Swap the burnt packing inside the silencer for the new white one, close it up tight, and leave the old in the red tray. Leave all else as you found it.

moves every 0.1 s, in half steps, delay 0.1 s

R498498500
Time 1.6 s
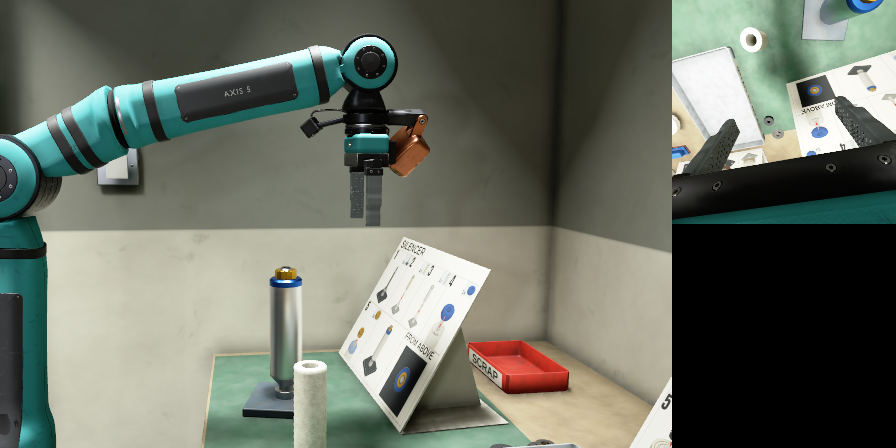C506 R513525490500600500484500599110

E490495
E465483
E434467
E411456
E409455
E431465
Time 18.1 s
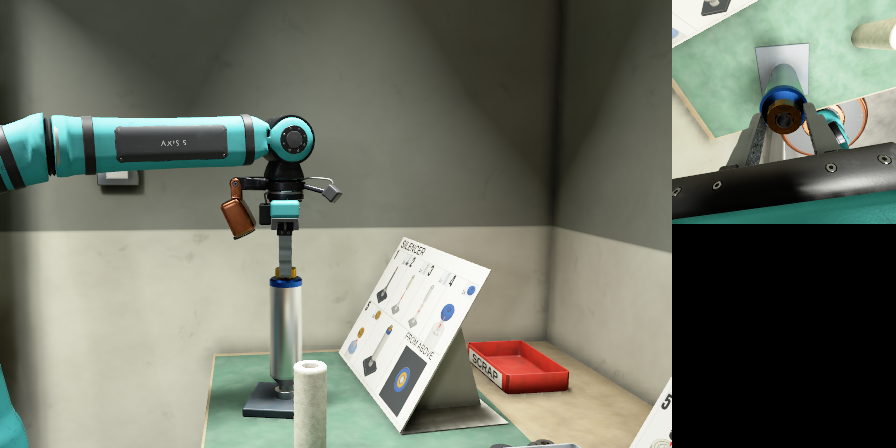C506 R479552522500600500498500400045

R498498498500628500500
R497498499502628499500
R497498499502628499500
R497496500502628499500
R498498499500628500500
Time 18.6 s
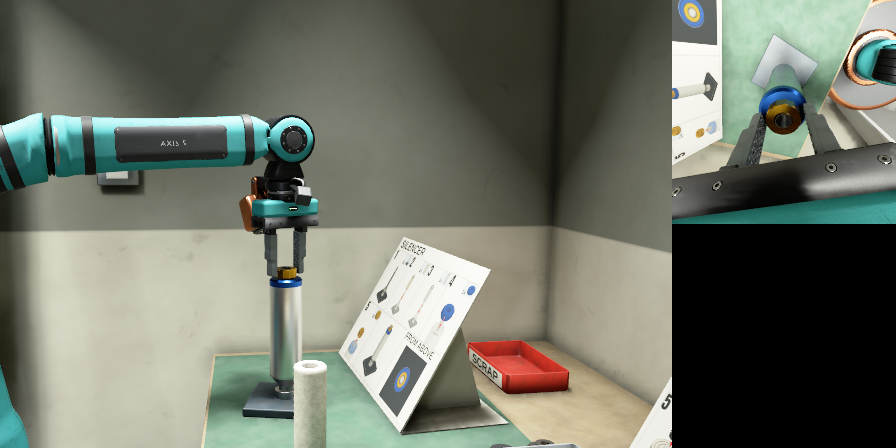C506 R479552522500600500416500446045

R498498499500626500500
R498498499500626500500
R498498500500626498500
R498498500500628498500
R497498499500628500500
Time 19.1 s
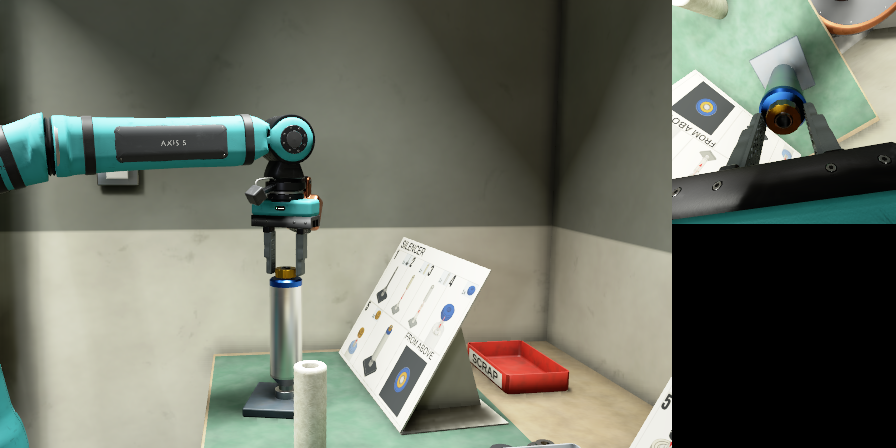C506 R479552522500600500408500539045

R497498499500628500500
R497498500500628500500
R497498500500628500500
R498498499500626500500
R499498498500626500500
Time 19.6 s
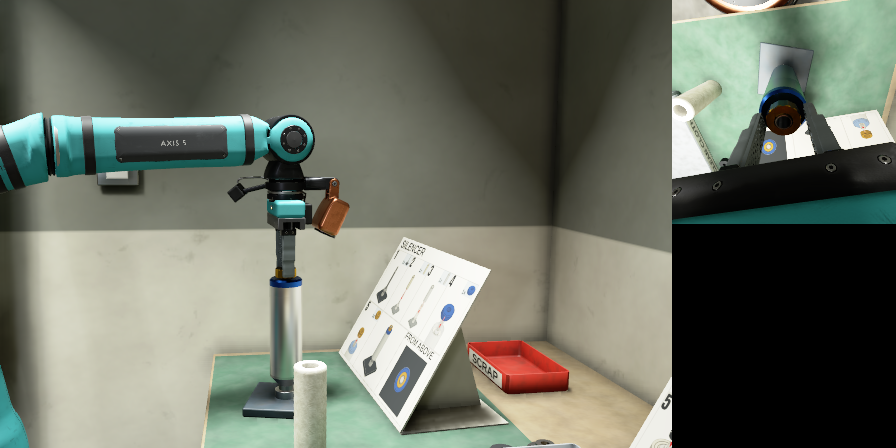C506 R479552522500600500482500598045

R498498500500626500500
R498498500500628498500
R498498501499628498500
R497498499500628500500
R499498498500628500500
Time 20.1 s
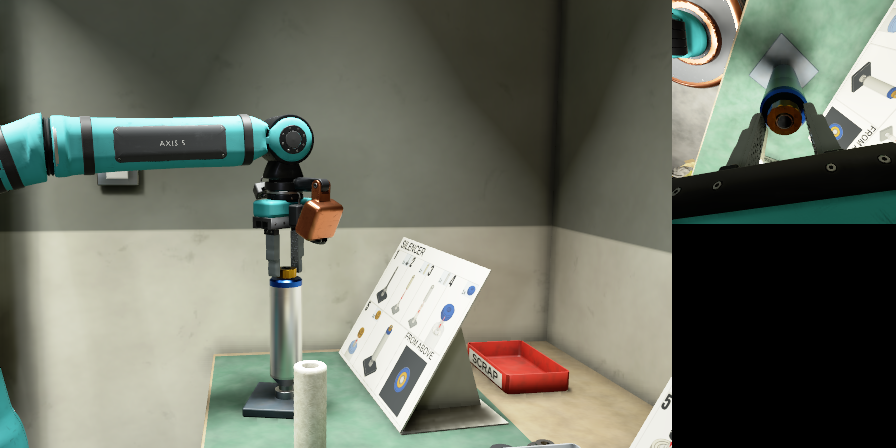C506 R479552522501600500572499570045

R498498499500628500500
R498498499500626500500
R498498499499626502500
R498498500500626502500
R498498500500604500500
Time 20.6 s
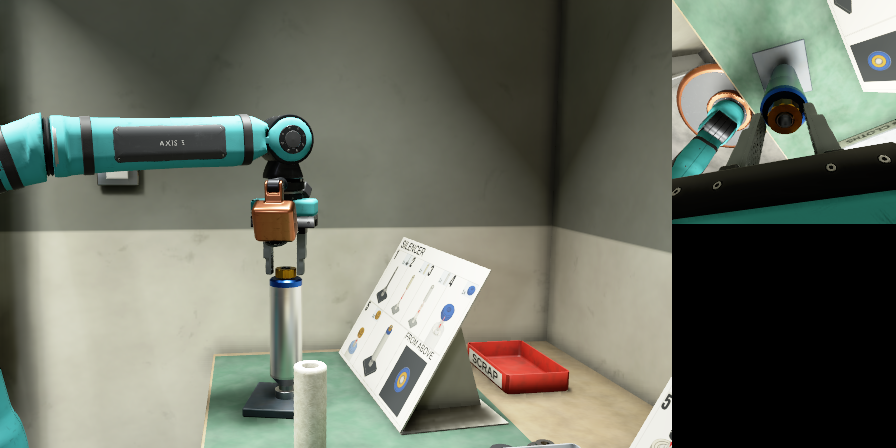C506 R479552522500600500598500479045

R497498499500562500500
R497498499500524500500
R499498498
R500498500500500500460
R497498499500500500460
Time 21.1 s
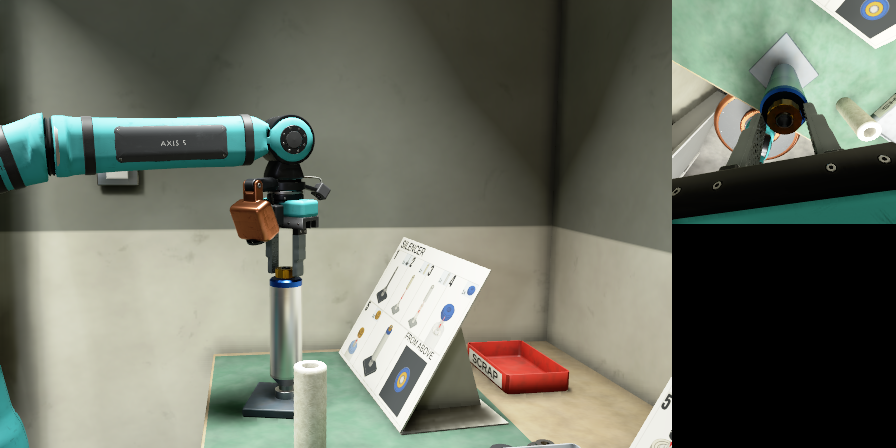C506 R479552522500600500583500445045

R497498499500500500462
hold
R497498499500476500500
R497498499500434500500
R497498499500396500500
R497498499500376500500
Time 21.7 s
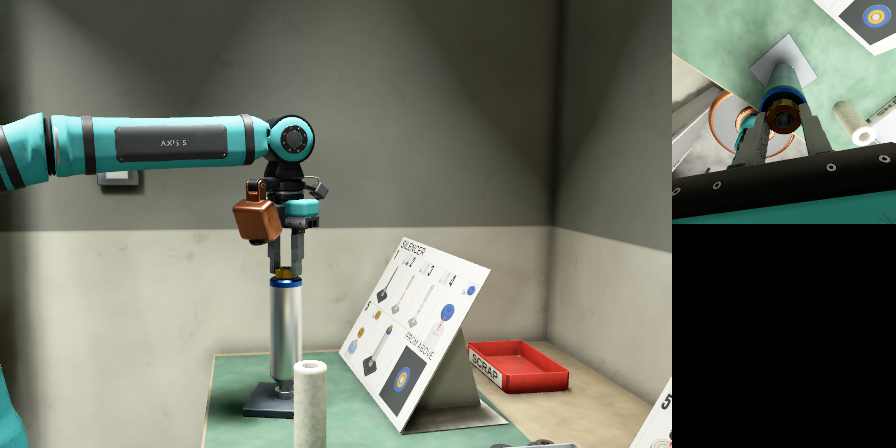C506 R479552522500600500590500457035

R496498499500372500500
R496498500500370500500
R496498500500372500500
R496498501500372500500
R496498500500372500500
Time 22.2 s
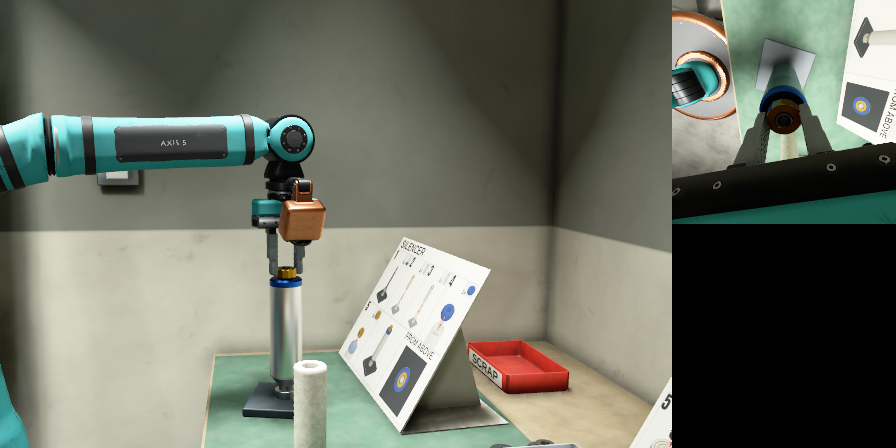C506 R480552522500600500587500549035

R496498499500370500500
R497498500500372500500
R496498500500372500500
R496498499500372500500
R496498498500370500500
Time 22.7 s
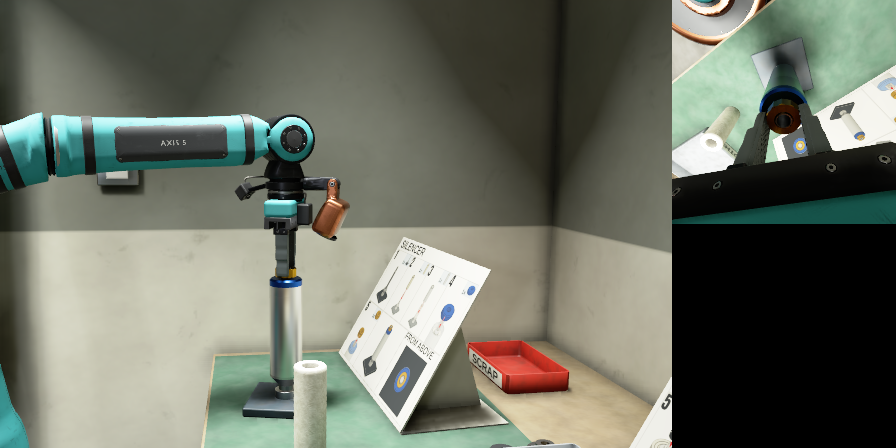C506 R480552522500600500508500600035

R496498500500372500500
R496498499500372500500
R496498500500372500500
R496498499500370500500
R496498498500370500500
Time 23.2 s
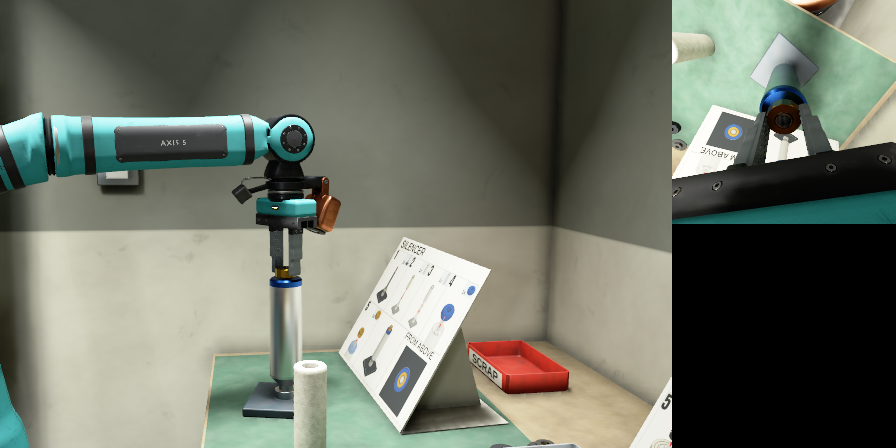C506 R480552522500600500422500562035

R497498499500372500500
R496498499500372500500
R496498498500372500500
R496498500500372500500
R496498499500372500500
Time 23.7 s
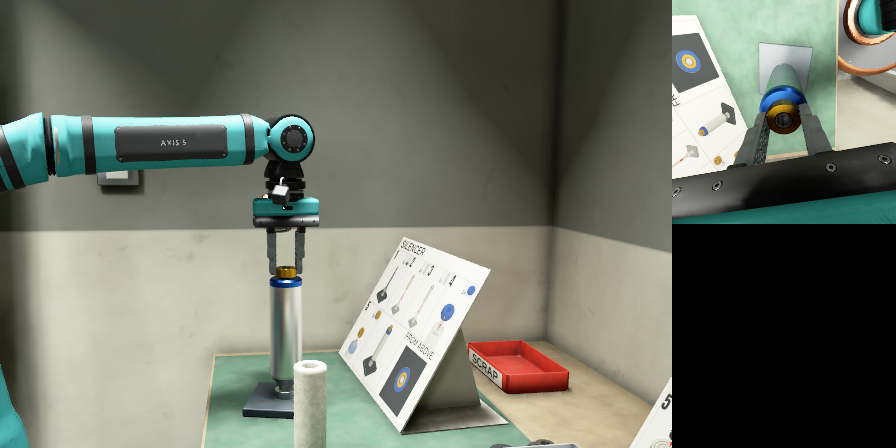C506 R479552522500600500405500469035

R497498498500372500500
R497498497500372500500
R497498500500372500500
R497498499500372500500
R498498499500396500500
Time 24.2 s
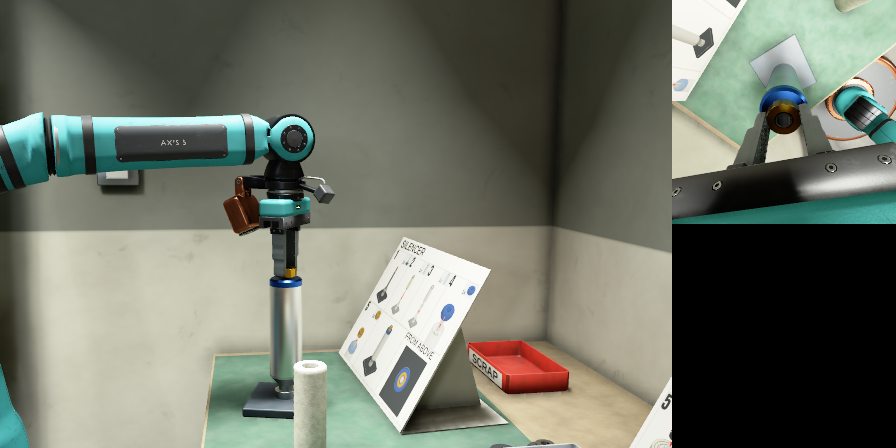C506 R479552522500600500473500404035

R498498498500438500500
R498498500500476500500
hold
hold
hold
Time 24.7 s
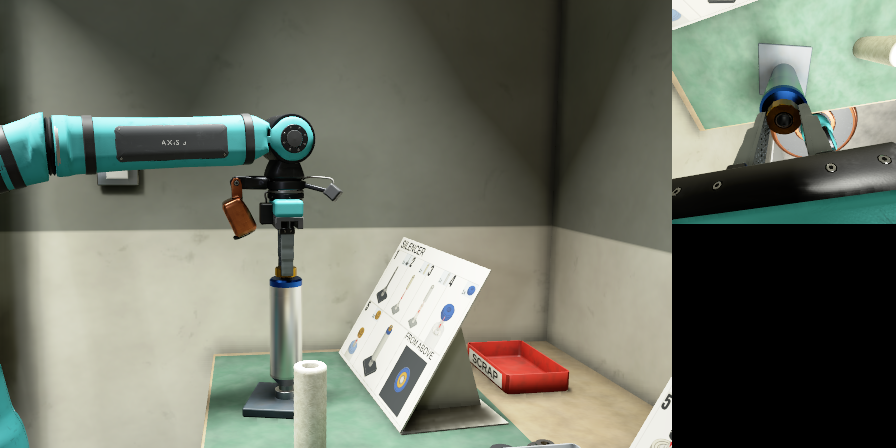C506 R479552522500600500520500402035

R498498500500500498510
hold
hold
hold
R498498500500524500500
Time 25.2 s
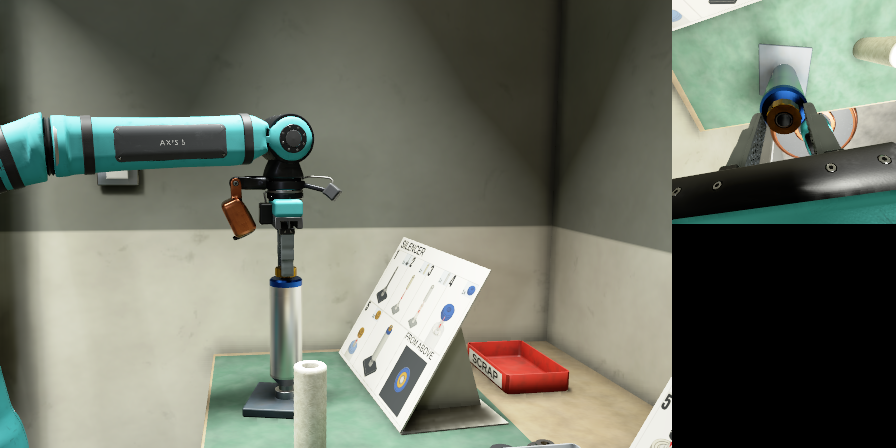C506 R479552522500600500520500402045

R498498500500566500500
R496498499500604500500
R498498498500624500500
R498498498500626500500
R499498498502628499500
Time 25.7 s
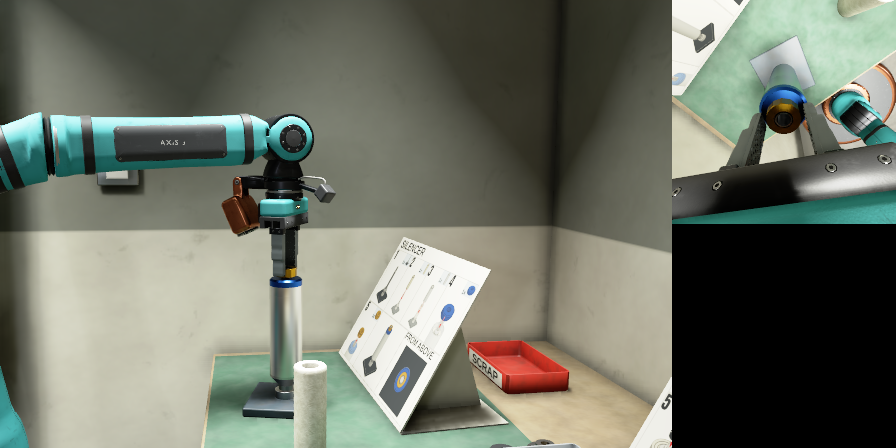C506 R479552522500600500460500408045

R497498499502628499500
R497498500502628499500
R497498500500628500500
R498498499500626500500
R498498499500626500500
